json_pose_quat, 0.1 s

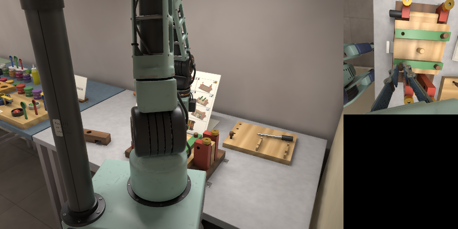R 347 8 976, 0 1 -100, 100 0 0, 16. Base. Camera -458 -131 1500, 87 18 -45, 20 -98 0
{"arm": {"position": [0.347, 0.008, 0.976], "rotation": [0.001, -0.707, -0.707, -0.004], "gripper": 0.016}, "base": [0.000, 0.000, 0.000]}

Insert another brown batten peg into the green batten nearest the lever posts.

{"arm": {"position": [0.346, 0.008, 0.964], "gripper": 0.000}}
